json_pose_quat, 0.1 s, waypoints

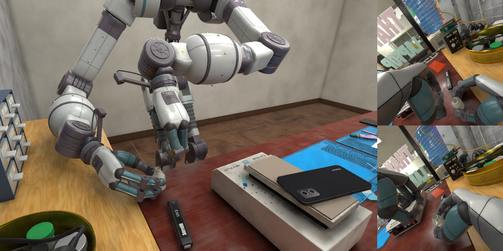R 625 -357 26, 31 86 -41, 94 -34 0, 26, tips 22 33 153, 34 80 154, 9 80 154. L 640 -320 89, 6 0 -100, -100 -1 -6, 6, tips 24 -38 133, 27 -73 136, 8 -55 83. Camera 1063 -510 365, -81 45 -38, 48 88 2
{"right": {"position": [0.625, -0.357, 0.026], "rotation": [0.314, -0.686, -0.484, -0.443], "gripper": 0.026, "thumb": [0.022, 0.033, 0.153], "index": [0.034, 0.080, 0.154], "middle": [0.009, 0.080, 0.154]}, "left": {"position": [0.640, -0.320, 0.089], "rotation": [0.022, -0.710, 0.704, -0.019], "gripper": 0.006, "thumb": [0.024, -0.038, 0.133], "index": [0.027, -0.073, 0.136], "middle": [0.008, -0.055, 0.083]}}

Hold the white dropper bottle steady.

{"right": {"position": [0.625, -0.357, 0.023], "rotation": [0.312, -0.688, -0.483, -0.442], "gripper": 0.011, "thumb": [0.023, 0.050, 0.148], "index": [0.033, 0.072, 0.152], "middle": [0.008, 0.072, 0.151]}, "left": {"position": [0.632, -0.327, 0.084], "rotation": [0.019, -0.710, 0.704, -0.020], "gripper": 0.000, "thumb": [0.025, -0.040, 0.132], "index": [0.028, -0.069, 0.133]}}
